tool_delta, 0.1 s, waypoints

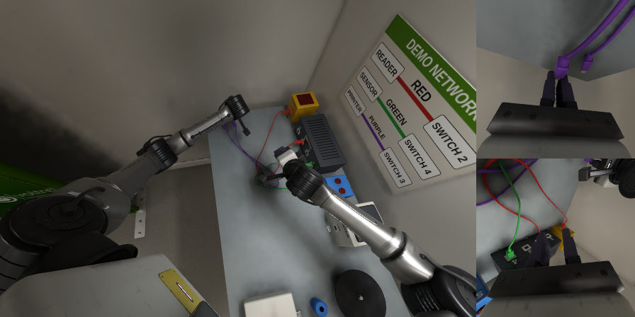R 155 557 276, -12 63 77, -55 -69 47, 25. L -34 658 528, -18 86 48, -91 4 -42, 7. Base. Head 40 65. Camera 709, 0 91 42, 100 0 0

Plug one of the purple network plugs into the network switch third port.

R500500500 L522468436540506520493 B500500500 E500500
